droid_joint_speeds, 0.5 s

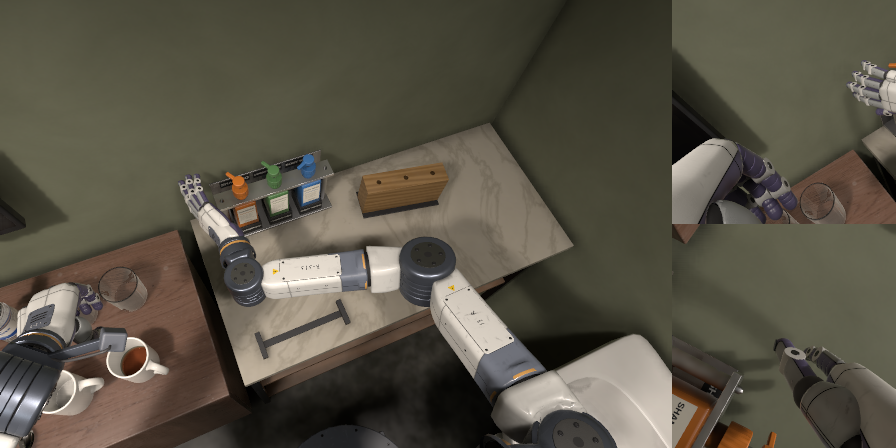R joints 69 4 -90 75 -12 -73 12, 711 38 203, 77 -60 -22, 62 78 1, 32, tips 62 100 76, 26 142 99, 4 151 105, -17 134 107, -40 110 97. L joints 83 76 -61 124 75 -77 49, 499 301 347, 7 -11 -99, -100 0 -7, 24, tips 15 -27 124, 21 -66 126, 4 -66 125, -13 -67 121, -28 -69 110. Torso joints 724. Camera 219 86 1055, 37 -24 -90, -39 -92 8

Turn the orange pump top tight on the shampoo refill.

[0.00, 0.00, 0.00, 0.00, 0.00, 0.00, 0.00, 1.00, -0.051, -0.102, 0.026, -0.018, -0.186, 0.053, 0.003, -0.219, -0.041, 0.014, -0.201, -0.056, 0.036, -0.162, -0.018, 0.00, 0.00, 0.00, 0.00, 0.00, 0.00, 0.00, 0.75, 0.000, 0.000, 0.000, 0.000, 0.000, 0.000, 0.000, 0.000, 0.000, 0.000, 0.000, 0.000, 0.000, 0.000, 0.000, 0.000]
